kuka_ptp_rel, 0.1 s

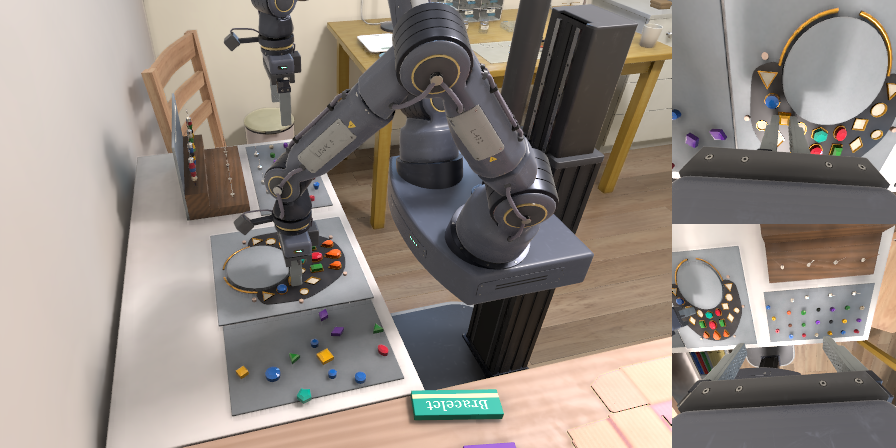R joints -12 12 6 99 -21 77 24, 407 -179 1035, 0 0 -100, 0 -100 0, 110. L joints -16 40 -3 106 -27 42 34, 444 115 823, 1 0 -100, -1 -100 0, 14. Torso joints 463. Camera 555 830 1497, -21 -77 -61, -97 26 0

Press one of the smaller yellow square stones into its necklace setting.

R: PTP_REL {A1 -0.01, A2 0.00, A3 0.01, A4 -0.06, A5 0.01, A6 0.07, A7 -0.01}
L: PTP_REL {A1 0.03, A2 0.09, A3 0.01, A4 -0.11, A5 0.01, A6 0.02, A7 -0.03}
L: GRIP(0.2)
